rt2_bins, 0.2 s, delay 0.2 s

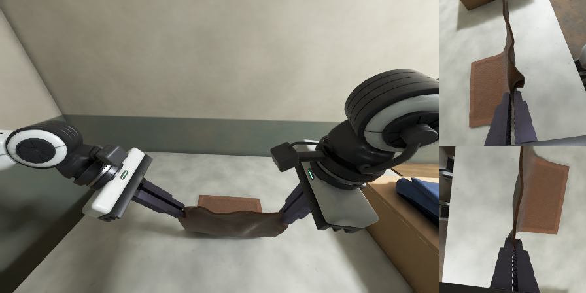R 366 -117 1062, 21 9 -97, 98 2 22, 3. L 372 135 1040, 19 -57 -80, -98 -2 -22, 6. Base. Head 6 32. Camera 159 9 1357, 85 8 -52, 10 -100 0

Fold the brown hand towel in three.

0 116 128 104 127 140 128 253 115 128 103 128 140 128 241 128 128 128 128 128
